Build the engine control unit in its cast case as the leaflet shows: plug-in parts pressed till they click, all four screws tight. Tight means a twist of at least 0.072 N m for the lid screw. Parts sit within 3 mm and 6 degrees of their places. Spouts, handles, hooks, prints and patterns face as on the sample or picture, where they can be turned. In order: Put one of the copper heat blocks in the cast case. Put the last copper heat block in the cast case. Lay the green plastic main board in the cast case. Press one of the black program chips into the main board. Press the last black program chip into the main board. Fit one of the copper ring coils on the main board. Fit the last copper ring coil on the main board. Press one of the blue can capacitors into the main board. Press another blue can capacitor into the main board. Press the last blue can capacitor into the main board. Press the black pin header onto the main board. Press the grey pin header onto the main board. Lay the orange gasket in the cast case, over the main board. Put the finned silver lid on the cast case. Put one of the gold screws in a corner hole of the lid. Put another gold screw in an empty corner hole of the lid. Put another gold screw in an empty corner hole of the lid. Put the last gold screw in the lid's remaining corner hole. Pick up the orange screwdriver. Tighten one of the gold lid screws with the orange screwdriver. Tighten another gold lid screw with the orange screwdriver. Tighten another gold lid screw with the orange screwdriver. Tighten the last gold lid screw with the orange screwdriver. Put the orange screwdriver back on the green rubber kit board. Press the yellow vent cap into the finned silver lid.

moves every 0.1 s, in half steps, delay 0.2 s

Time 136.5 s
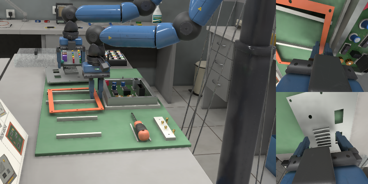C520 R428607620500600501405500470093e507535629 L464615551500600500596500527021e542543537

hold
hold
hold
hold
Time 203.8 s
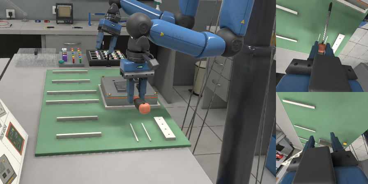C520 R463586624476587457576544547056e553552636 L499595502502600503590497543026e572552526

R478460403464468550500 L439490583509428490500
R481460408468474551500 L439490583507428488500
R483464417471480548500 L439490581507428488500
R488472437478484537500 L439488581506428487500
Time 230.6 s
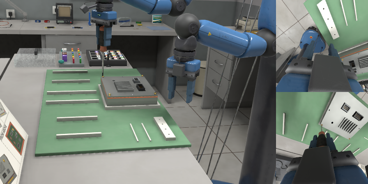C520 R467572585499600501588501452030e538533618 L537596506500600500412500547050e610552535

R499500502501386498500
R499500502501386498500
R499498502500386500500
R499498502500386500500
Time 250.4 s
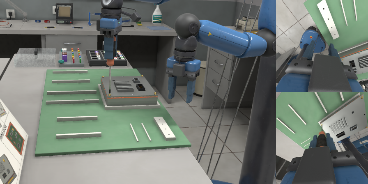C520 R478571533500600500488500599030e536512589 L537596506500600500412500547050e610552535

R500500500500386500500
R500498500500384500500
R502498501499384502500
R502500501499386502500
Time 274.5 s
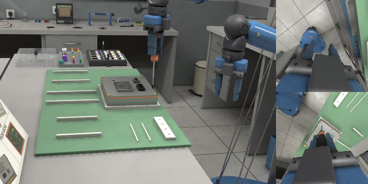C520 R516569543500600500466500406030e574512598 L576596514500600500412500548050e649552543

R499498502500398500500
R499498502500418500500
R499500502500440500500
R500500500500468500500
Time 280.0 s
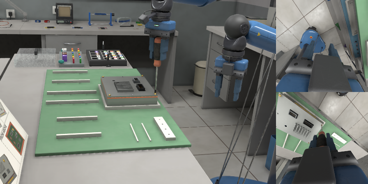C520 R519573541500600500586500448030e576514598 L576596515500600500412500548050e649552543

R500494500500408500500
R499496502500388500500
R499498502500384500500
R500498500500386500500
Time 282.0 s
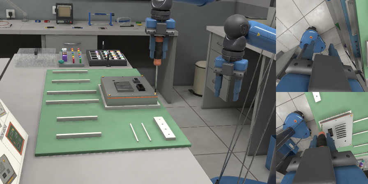C520 R519572541500600500404500470030e576513597 L576596514500600500412500548050e649552543

R502506501500392500500
R502508501499434502500
R502506501500486500500
R500508500500546500500
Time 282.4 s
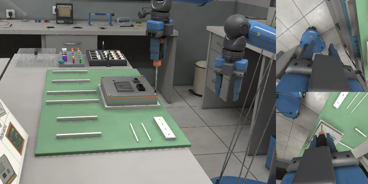C520 R519573541500600500455500411030e576513597 L576596515500600500412500548050e649552543

R500508500498592499500
R500508500498612499500
R498508499498618499500
R498508499500618500500
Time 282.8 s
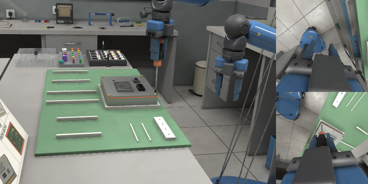C520 R519573541500600500423500437030e576513597 L576596515500600500412500548050e649552544

R498508499500618500500
R499508502500618500500
R499508502498618499500
R499508502498620499500
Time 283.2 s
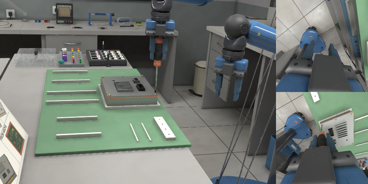C520 R519573541500600501402500519030e576512597 L576596515500600500412500548050e649552543

R499508502500618500500
R500508500500618500500
R500508500500618500500
R501508502500618500500
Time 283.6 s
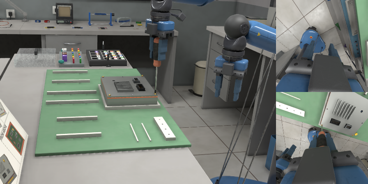C520 R519573541500600500452500588030e575513597 L576596515500600500412500548050e649552543

R501508502500618500500
R501508502500618500500
R502508501500618500500
R502508501500618500500
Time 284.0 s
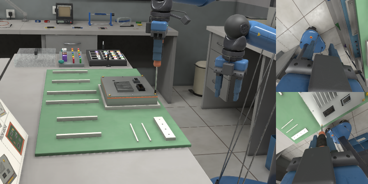C520 R519573541500600500547500588030e576513597 L576596515500600500412500548050e649552543

R502508501500618500500
R502508501500620500500
R502508501500620500500
R500508500498618499500
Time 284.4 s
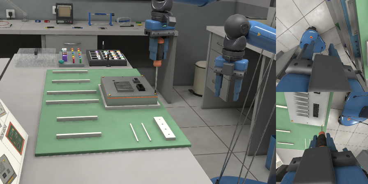C520 R519573541500600500595500531030e576513597 L576596515500600500412500548050e649552543

R500508500498610499500
R500508500500570500500
R500508500500526500500
hold
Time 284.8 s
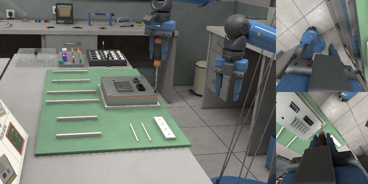C520 R519573541500600500588500452030e576513597 L576596515500600500412500548050e649552543

hold
R499500502498498499500
R499494502498486499500
R499492502500448500500
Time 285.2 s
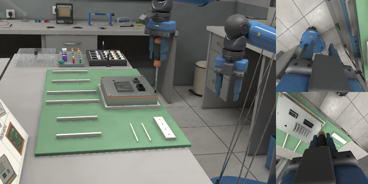C520 R519573541500600500586500449030e576514598 L576596514500600500412500548050e649552543

R500494500500408500500
R502496501500390500500
R500496500500386500500
R500498500500386500500
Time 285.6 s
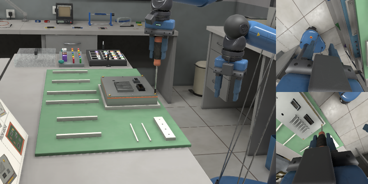C520 R519572541500600500600500495030e576514598 L576596514500600500412500548050e649552543

R498500499500386500500
R498500499500384500500
R500498500500384500500
R500498500500386500500
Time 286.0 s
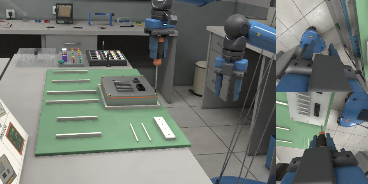C520 R519572541500600500568500573030e576513597 L576596514500600500412500548050e649552543

R502498501500386500500
R500498500500386500500
R501500498500386500500
R501500498500384500500
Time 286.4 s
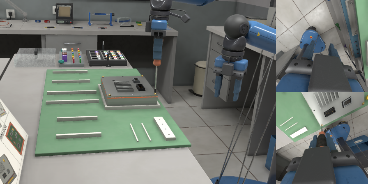C520 R519572541500600500488500599030e576513597 L576596514500600500412500548050e649552543

R502500501500384500500
R502498501500386500500
R502498501500386500500
R502500501499384502500
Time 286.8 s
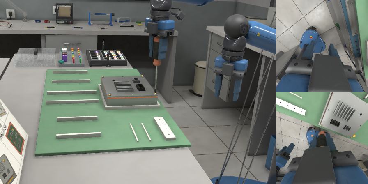C520 R519572541500600500416500554030e576513597 L576596514500600500412500548050e649552543

R502502501500384500500
R500504500500386500500
R500504500500386500500
R502506501500386500500
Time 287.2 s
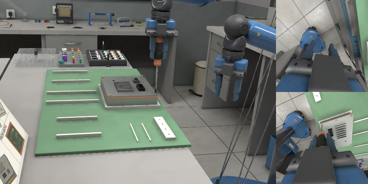C520 R519572541500600500405500470030e576513597 L576596514500600500412500548050e649552543

R502506501500394500500
R502508501500434500500
R500508500498484499500
R500508500498544499500
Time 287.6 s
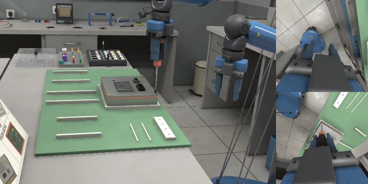C520 R519573541500600500455500411030e576513597 L576596515500600500412500548050e649552543

R500508500500592500500
R500508500500614500500
R500508500498618499500
R498508499498618499500
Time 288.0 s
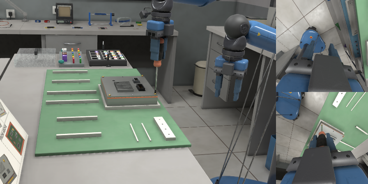C520 R519573541499600500423500437030e576513597 L576596515500600500412500548050e649552544

R498508499498618499500
R498508499498618499500
R500508500500618500500
R500508500500618500500
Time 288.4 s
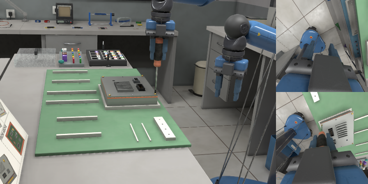C520 R519573541500600500402500519030e576513597 L576596515500600500412500548050e649552543

R499508502498620499500
R499508502498618499500
R499508502500618500500
R500508500500618500500
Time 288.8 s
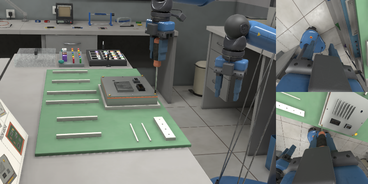C520 R519573541500600500462500593030e576513597 L576596515500600500412500548050e649552543

R500508500500618500500
R499508502500618500500
R499508502500618500500
R501508502500620500500
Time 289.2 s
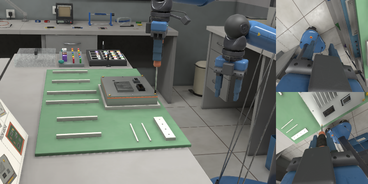C520 R519573541500600500537500593030e576513597 L576596515500600500412500548050e649552543

R502508501500620500500
R502508501500618500500
R502508501500618500500
R502510501500618500500
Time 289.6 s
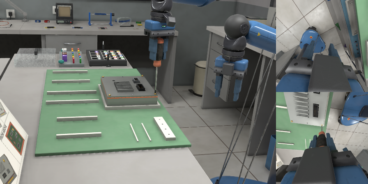C520 R519573541500600500595500531030e576513597 L576596515500600500412500548050e649552543

R502510501500610500500
R500510500500570500500
hold
R500508500501506498500
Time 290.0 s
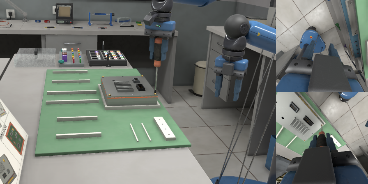C520 R519573541499600500588500453030e576513597 L576596515500600500412500548050e649552543

hold
hold
R501500502500498500500
R502494501500488500500
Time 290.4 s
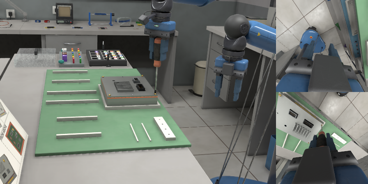C520 R519573541500600500586500449030e576513597 L576596515500600500412500548050e649552543

R502492501500448500500
R500494500500406500500
R499498502500390500500
R499498502500386500500
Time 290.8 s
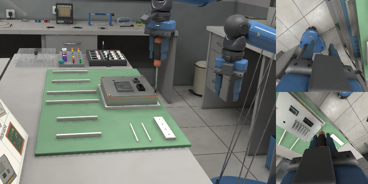C520 R519572541500600500597500475030e576514597 L576596514500600500412500548050e649552543

R499498502500386500500
R500498500500386500500
R500498500501384498500
R500500500501384498500
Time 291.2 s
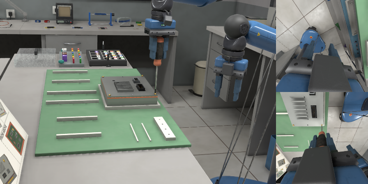C520 R519572541500600500582500557030e576514598 L576596514500600500412500548050e649552543

R500500500500386500500
R500498500499386502500
R500498500500386500500
R500498500500386500500
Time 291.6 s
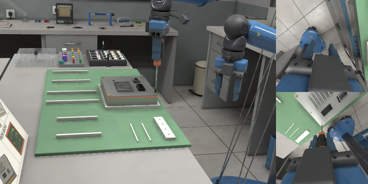C520 R519572541500600500509500600030e576514598 L576596514500600500412500548050e649552543

R500498500500384500500
R501500498500386500500
R501500498500386500500
R500498500500386500500
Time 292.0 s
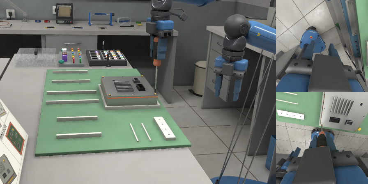C520 R519572541500600500422500563030e576513597 L576596514500600500412500548050e649552543

R502500501500386500500
R502502501500384500500
R502504501500384500500
R500504500500386500500
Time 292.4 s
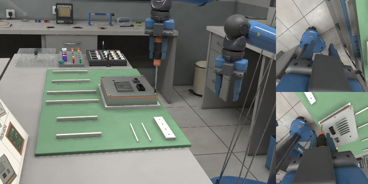C520 R519572541500600500400500492030e576513597 L576596514500600500412500548050e649552543

R502506499500386500500
R502508501500392500500
R502510501500434500500
R500508500498486499500
